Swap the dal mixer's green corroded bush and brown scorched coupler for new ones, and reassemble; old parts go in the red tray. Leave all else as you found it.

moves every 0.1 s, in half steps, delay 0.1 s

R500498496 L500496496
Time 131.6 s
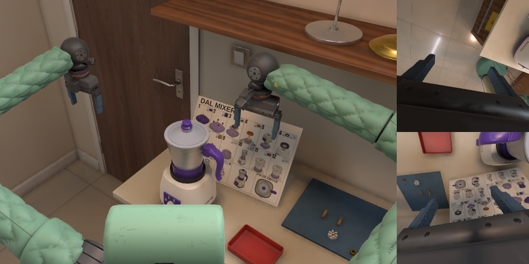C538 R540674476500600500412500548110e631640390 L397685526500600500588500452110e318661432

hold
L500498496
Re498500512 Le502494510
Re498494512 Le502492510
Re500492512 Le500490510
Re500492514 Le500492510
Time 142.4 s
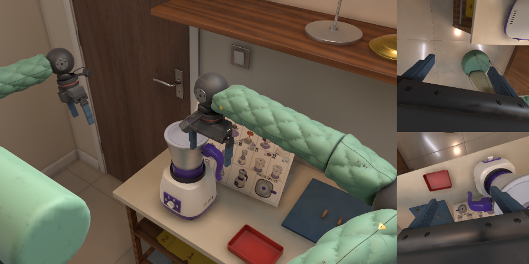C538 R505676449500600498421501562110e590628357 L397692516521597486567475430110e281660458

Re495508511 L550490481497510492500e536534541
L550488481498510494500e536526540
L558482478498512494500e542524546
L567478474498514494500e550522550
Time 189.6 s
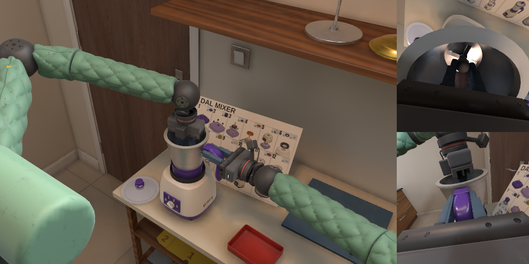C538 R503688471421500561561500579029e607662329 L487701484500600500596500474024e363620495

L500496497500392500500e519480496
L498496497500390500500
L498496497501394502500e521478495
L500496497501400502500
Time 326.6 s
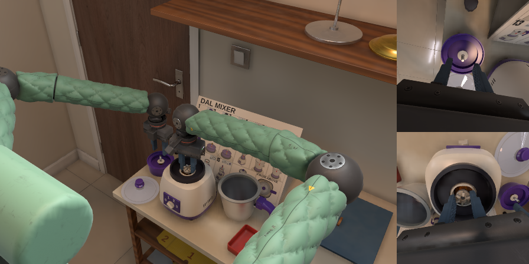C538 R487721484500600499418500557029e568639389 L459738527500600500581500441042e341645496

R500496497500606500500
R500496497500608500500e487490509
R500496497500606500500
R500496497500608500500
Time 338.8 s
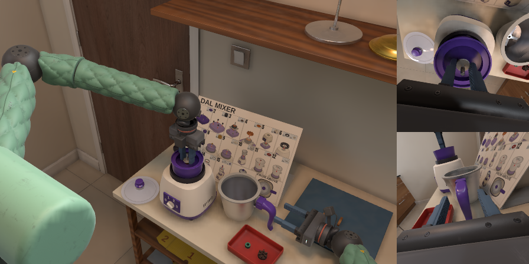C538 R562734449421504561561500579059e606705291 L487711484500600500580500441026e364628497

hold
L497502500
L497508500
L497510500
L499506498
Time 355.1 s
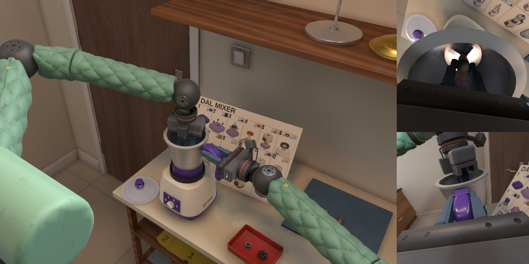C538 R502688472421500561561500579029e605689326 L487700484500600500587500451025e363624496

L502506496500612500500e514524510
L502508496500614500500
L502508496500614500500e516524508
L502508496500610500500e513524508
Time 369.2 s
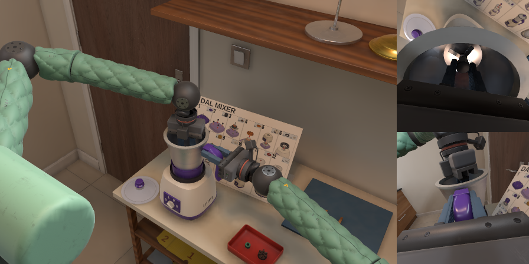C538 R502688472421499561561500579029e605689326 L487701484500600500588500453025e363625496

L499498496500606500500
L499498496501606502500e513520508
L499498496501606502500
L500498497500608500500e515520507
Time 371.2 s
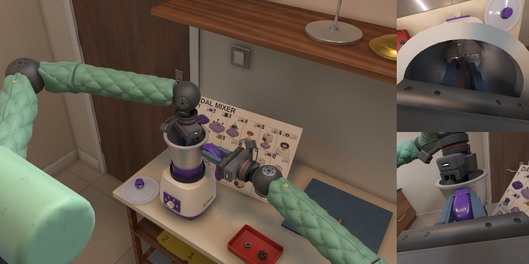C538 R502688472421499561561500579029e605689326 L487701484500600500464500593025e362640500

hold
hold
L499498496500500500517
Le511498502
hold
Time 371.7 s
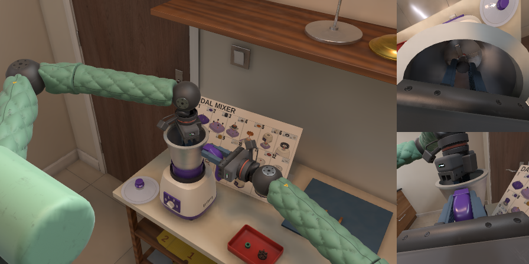C538 R502688472421499561561500579029e605689326 L487701484500600500468500595031e362640500

hold
hold
L500496497
L500496497500476500500
L500496497500432500500
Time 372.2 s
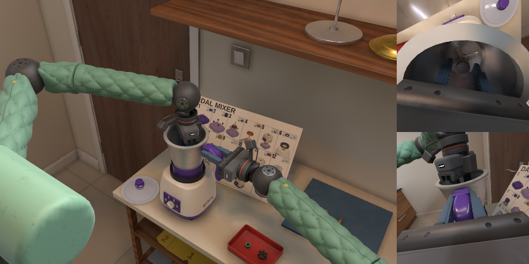C538 R502688472421499561561500579029e605689326 L487701484500600500466500594042e362639500

L500496497502400499500e513496501
L500496497502390499500e512488499
L499496496500390500500
L499496496500390500500e513492501
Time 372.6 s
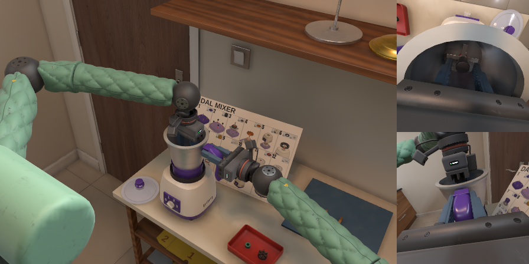C538 R502688472421499561561500579029e605689326 L487701484500600500413500549042e362637499

L499498498500390500500
L500496497500390500500e514488500
L500498497500390500500
L500496497500388500500e514488500
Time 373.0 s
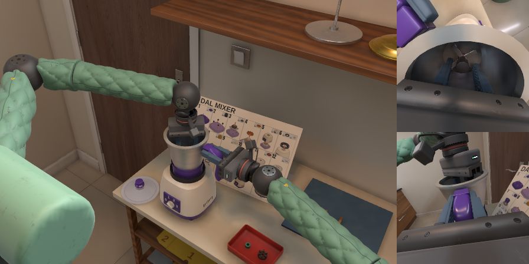C538 R502688472421499561561500579029e605689326 L487701484500600500404500470042e362634499

L500496497500390500500
L499496496500390500500e514488500
L499498496500390500500
L500496497500390500500e514488500
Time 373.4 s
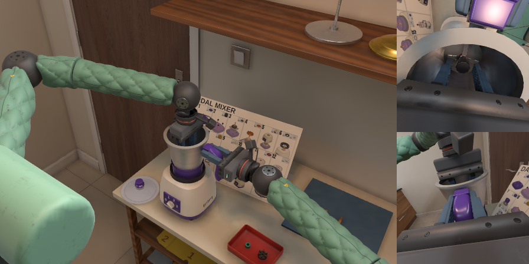C538 R502688472421499561561500579029e605689326 L487702484500600500455500411042e362631498

L500496497500388500500
L500496497500388500500e516488498
L499496496500390500500
L499496496500390500500e516486498
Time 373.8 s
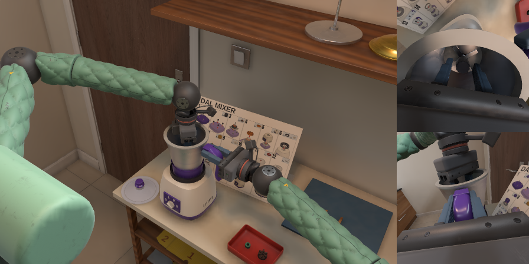C538 R502688472421499561561500579029e605689326 L487701484500600500535500406042e362628497

L500496497500390500500
L500496497500388500500e516486498
L499498496500390500500
L500496497502390499500e513486498
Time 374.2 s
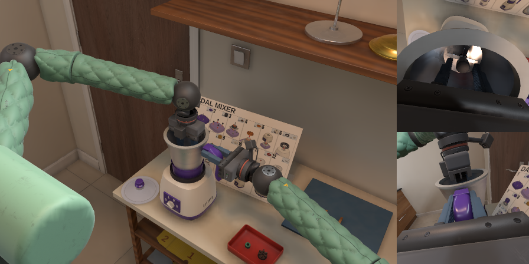C538 R502688472421499561561500579029e605689326 L487701484500600500592500460042e363624496

L499496498500388500500
L500496497500392500500e518484497
L499498496500402500500
L499496496500424500500
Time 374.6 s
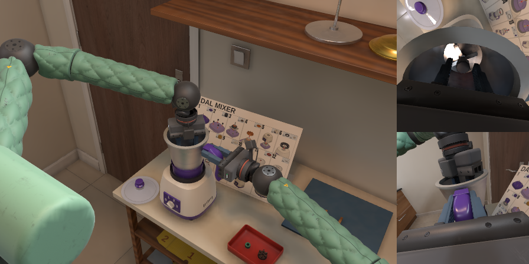C538 R502688472421499561561500579029e605689326 L487702484500600500593500538042e363620495

L500496497500450500500e517494500
L500498497
L500496497500494500500
hold
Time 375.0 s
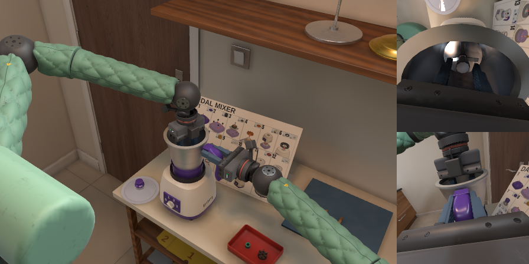C538 R502688472421499561561500579029e605689326 L487702484500600500577500564042e364619494

R500494497500500500500 L499496498502500499460
L499496496502502499460
L499496496500502500460
hold
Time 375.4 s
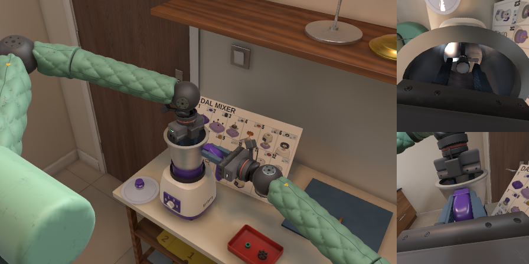C538 R503688472421500561561500579029e606688326 L487701484500600500577500564031e363619494

L500498497501500502474
hold
L500498497500522500500
L499498498500564500500e513518508
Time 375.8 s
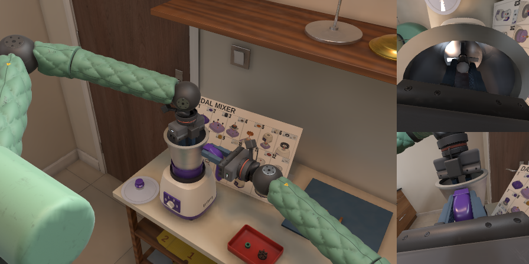C538 R503688472421500561561500579029e606688326 L487701484500600500578500563025e364619494

L499498498500596500500
L499498496500606500500e510524510
L499498496500608500500
L500498497501606502500e514524510
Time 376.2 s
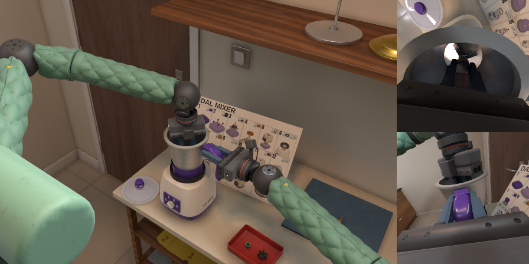C538 R503688472421500561561500579029e606688326 L487701484500600500600500501025e363623496

L499498498501608502500
L499498498500608500500e510520507
L499498498500606500500
L499498496501606502500e513518508
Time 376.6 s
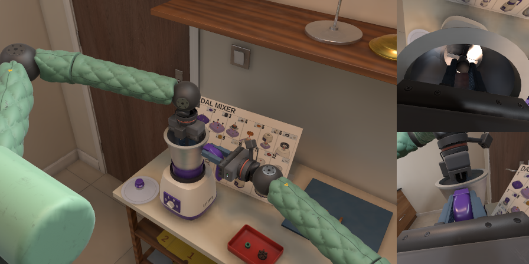C538 R503688472421500561561500579029e606688326 L487701484500600500571500429025e362627497

L499498496501606502500
L499498496500608500500e515520507
L500498497500608500500
L500498497501606502500e515518507
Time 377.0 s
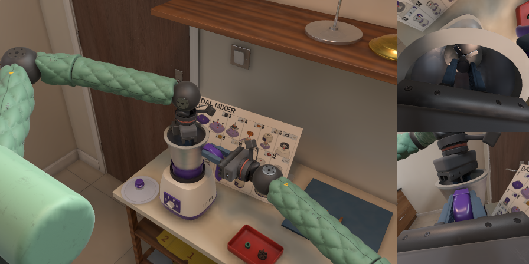C538 R503688472421500561561500579029e606688326 L487701484500600500500500400025e362631498

L500498497500604500500
L500498497502606499500e509516506
L499498496502606499500
L499498496500608500500e512518506
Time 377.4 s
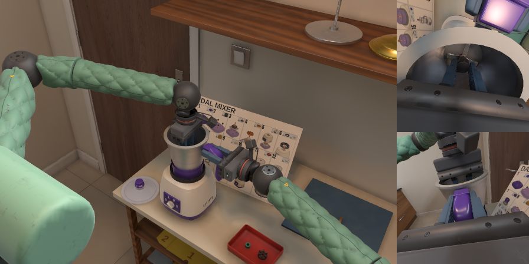C538 R503688472421500561561500579029e606688326 L487701484500600500431500428025e362633498

L499498498501608502500
L499498498500608500500e513516505
L500498497500606500500
L500498497502606499500e513518505
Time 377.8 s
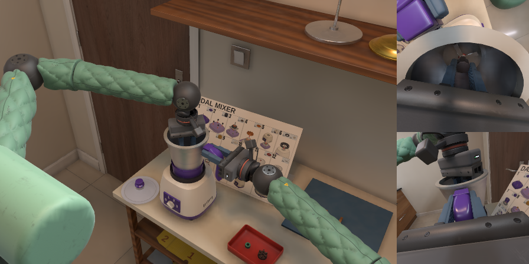C538 R503688472421500561561500579029e606688326 L487701484500600500400500498025e362636499

L499498496500606500500
L498498497500606500500e512512504
L499498498500606500500
L500498497500608500500
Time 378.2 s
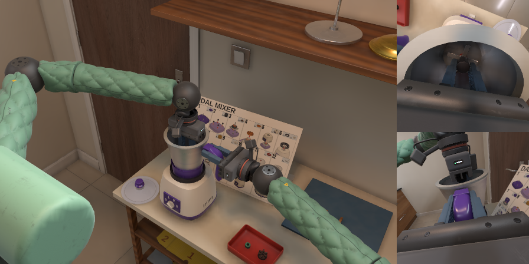C538 R503688472421500561561500579029e606688326 L487701484500600500434500575025e362638499

L500498497500584500500e511514505
L500498497500542500500
hold
hold
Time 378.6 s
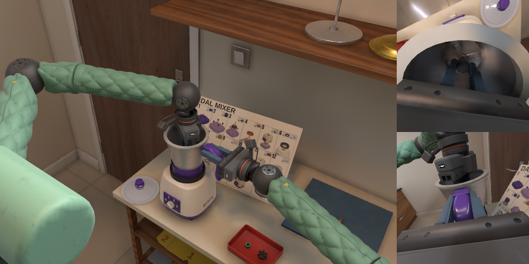C538 R503688472421500561561500579029e606688326 L487702484500600500468500595025e362640500

hold
L499498496500500500517
hold
hold
hold
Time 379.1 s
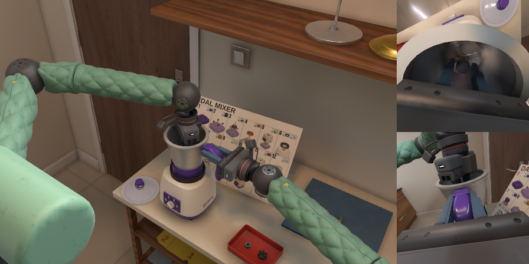C538 R503688472421500561561500579029e606688326 L487702484500600500468500595042e362640500

L500496497500476500500
L500496497500432500500
L500496497500400500500e513494501
L500498497502390499500
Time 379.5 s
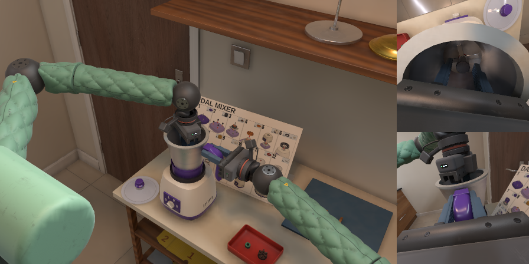C538 R503688472421500561561500579029e606688326 L487702484500600500440500580042e362639499

L500496497502390499500e510490500
L499496496500392500500
L499496496500390500500e514488500
L500498497500388500500
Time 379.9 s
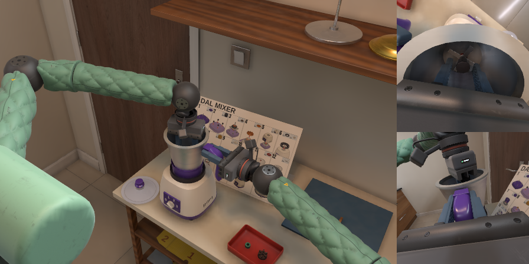C538 R503688472421500561561500579029e606688326 L487702484500600500401500511042e362636499

L500496497500390500500e514490500
L500496497500390500500
L500496497500390500500e517490500
L499498496500388500500
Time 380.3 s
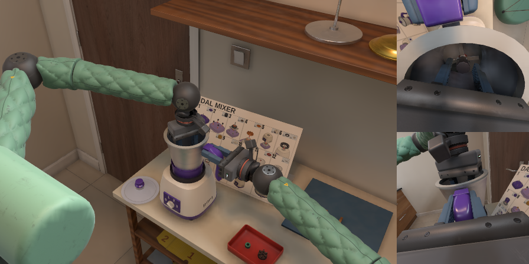C538 R503688472421500561561500579029e606688326 L487702484500600500423500436042e362633498

L499496496500388500500e514488500
L500496497500390500500
L500496497500390500500e514488500
L500498497500388500500
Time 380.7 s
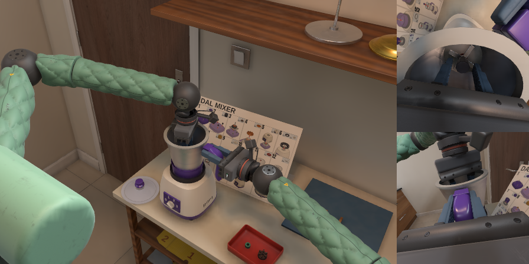C538 R503688472421500561561500579029e606688326 L487702484500600500494500400042e362630498

L500496497500390500500e516486498
L499496496500388500500
L499496496500390500500e516486498
L500496497500388500500
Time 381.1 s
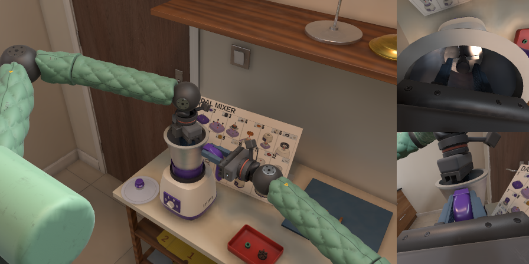C538 R503688472421500561561500579029e606688326 L487702484500600500568500427042e363626497

L500496497502388499500e516486498
L499498496502390499500
L499496496500392500500e516488498
L499496498500390500500e518484497
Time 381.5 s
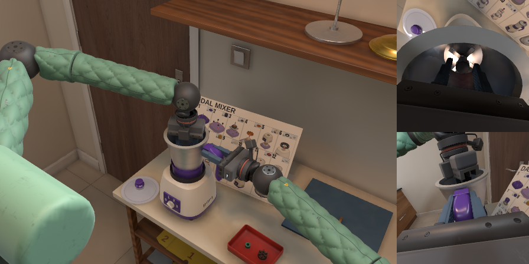C538 R503688472421500561561500579029e606688326 L487702484500600500600500510042e363623496

L499496498500402500500
L500496497500420500500e516490498
L500496497500450500500
L500496497500478500500
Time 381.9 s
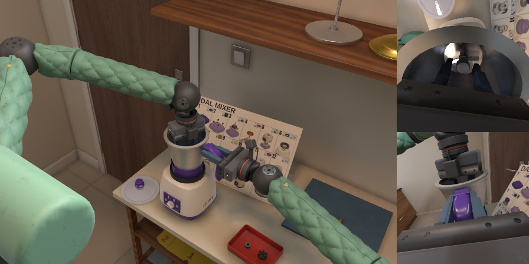C538 R503688472421500561561500579029e606688326 L487702484500600500580500560042e364619494

hold
hold
L499498496502502499460
L499498496502502499460
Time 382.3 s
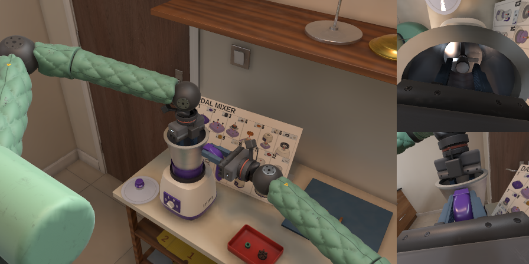C538 R503688472421500561561500579029e606688326 L487702484500600500577500564042e364619494

L499498496500500500462
L500496497
L500496497500524500500
L500498497500566500500e513516508
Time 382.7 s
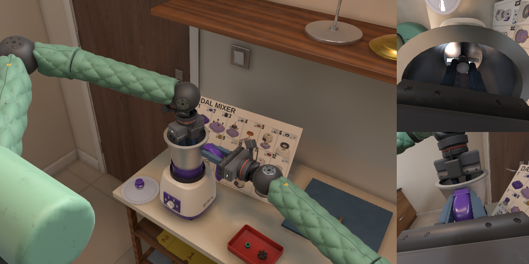C538 R503688472421500561561500579029e606688326 L487702484500600500578500563024e363620495

L498498497500596500500
L498500497500604500500e514526510
L500500497501606502500
L500502497501608502500e514522510
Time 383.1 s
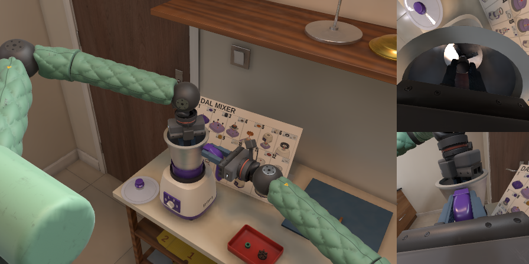C538 R503688472421500561561500579029e606688326 L487702484500600500600500500024e363624496

L500502497500606500500
L499502498501606502500e513522508
L499504498501606502500
L500504497501608502500e513522508
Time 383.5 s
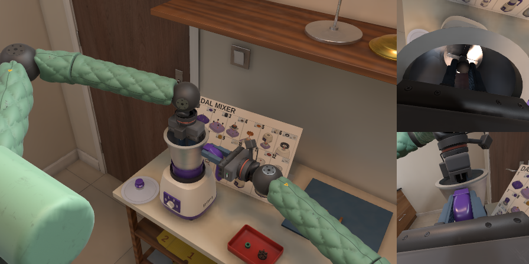C538 R503688472421500562562500579029e606688326 L487702484500600500564500423024e362628497

L500506497501608502500
L500506497501606502500e513518508
L500506497501606502500
L500508497501606502500e513520508
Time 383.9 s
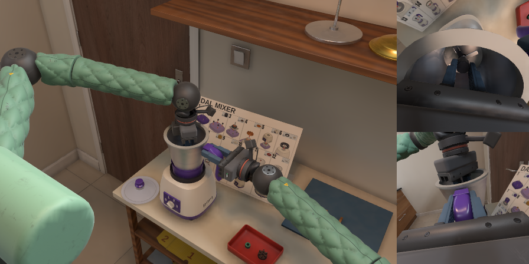C538 R503688472421500561561500579029e606688326 L487702484500600500501500400024e362631498

L500508497502608499500e512522506
L500510497502608499500e512520506
L500510497502606499500e512522506
L500510497502606499500e512522506
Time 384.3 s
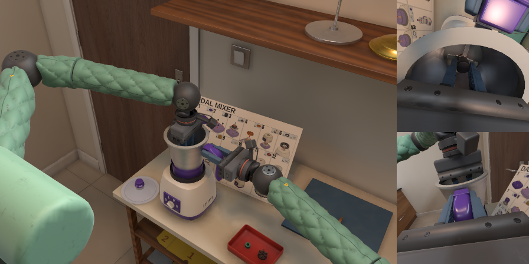C538 R503688472421500561561500579029e606688326 L487702484500600500430500428024e362633498

L499512496500606500500e510526507
L499512496500608500500e510526507
L499514496500610500500e507524507
L499514496500608500500e509522506
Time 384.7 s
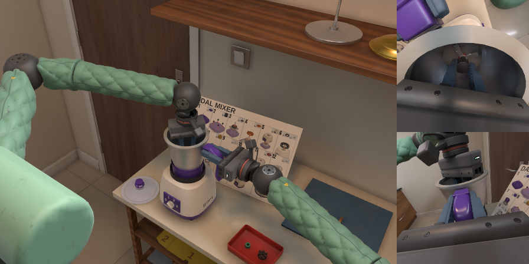C538 R503688472421500561561500579029e606688326 L487702484500600500400500498024e362636499

L499514496500606500500e509522506
L499516496500604500500e507526507
L498516497500604500500e509524506
L498518497500606500500e511520505
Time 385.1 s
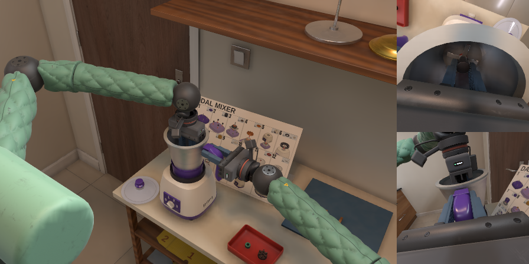C538 R503688472421500561561500579029e606688327 L487702484500600501434500575024e362638499

L498518497498586501500
R499496498 L498518497498540501500
hold
hold
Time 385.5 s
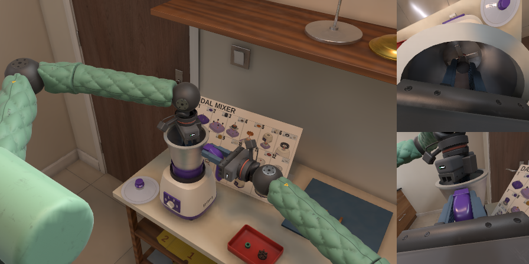C538 R503688472421500561561500579029e606688327 L487702484500600500467500595024e362640500

L498510497
L498504497
L499500496500500500500
L499496496
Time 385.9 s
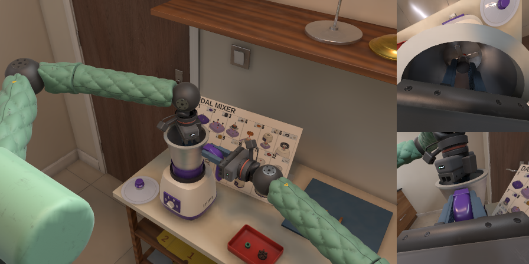C538 R503688472421500561561500579029e606688327 L487702484500600500468500595024e362640500

hold
hold
L499496496500500500518
hold
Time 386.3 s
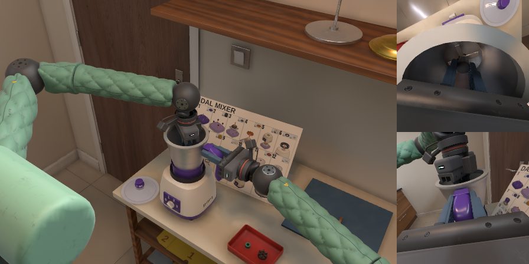C538 R502688472421500561561500579029e606688326 L487702484500600500468500595024e362640500

hold
hold
L499498498500474500500
L500498497500432500500e516496501
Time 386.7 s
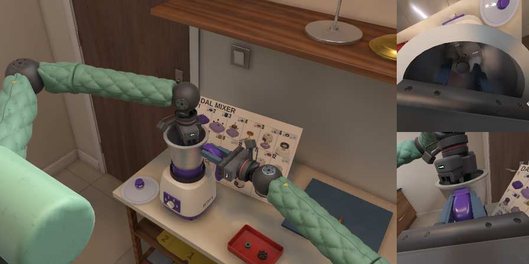C538 R502688472421500561561500579029e606688326 L487702484500600500461500592042e361640500

L500496497500402500500
L500496497500392500500e517490500
L498498497500390500500
L499496496500390500500e513492501
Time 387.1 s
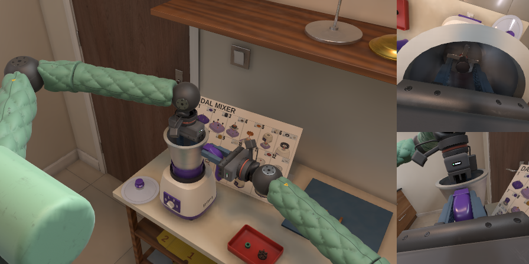C538 R502688472421500561561500579029e606688326 L487702484500600500409500542042e362637499

L500496497500388500500
L500496497500392500500e514488500
L500498497500390500500
L500496497500390500500e514490500
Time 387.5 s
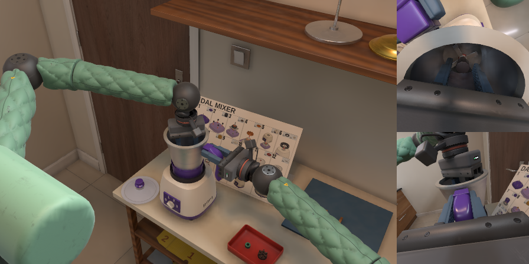C538 R502688472421500561561500579029e606688326 L487702484500600500407500464042e362634498

L500498497500388500500
L499498496500390500500e514490500
L499496496500404500500
L500494497500422500500
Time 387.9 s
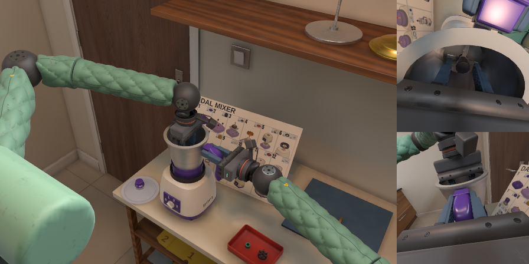C538 R502688472421500561561500579029e606688326 L487702484500600500459500409042e362631498

L500498497500450500500
L500498497500478500500
hold
hold
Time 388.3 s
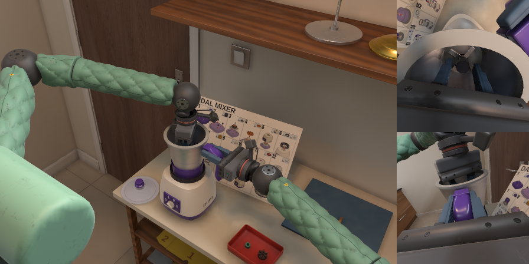C538 R502688472421500561561500579029e606688326 L487702484500600500481500402042e362631498

L499498496500500500460
L499498496500500500460
L499496498500500500460
L499496498500500500464
Le516496501
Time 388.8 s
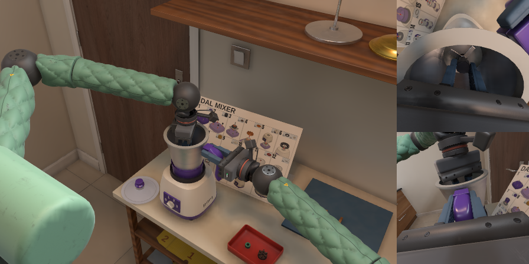C538 R502688472421500561561500579029e606688326 L487702484500600500481500402025e362631498

hold
L500496497503522500500
L500498497503562500500
L500500497500592500500e515520507
